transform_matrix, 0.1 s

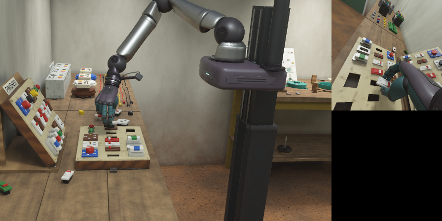R 505 -14 102, 0 0 -100, 36 93 0, 19, tips 15 29 124, 24 62 126, 7 64 125, -10 43 56, -22 42 51. Base. Camera 549 1355 559, -18 -94 -28, -98 17 6
matrix: -0.931 0.365 0.000 0.505 0.365 0.931 0.000 -0.014 0.000 0.000 -1.000 0.102; gripper: 0.019; thumb: 0.015 0.029 0.124; index: 0.024 0.062 0.126; middle: 0.007 0.064 0.125; ring: -0.010 0.043 0.056; little: -0.022 0.042 0.051
base: 0.000 0.000 0.000

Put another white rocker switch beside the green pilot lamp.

matrix: -0.988 0.155 -0.002 0.500 0.155 0.988 0.001 -0.040 0.003 0.001 -1.000 0.089; gripper: 0.004; thumb: 0.017 0.046 0.119; index: 0.022 0.052 0.123; middle: 0.006 0.058 0.122; little: -0.021 0.041 0.051
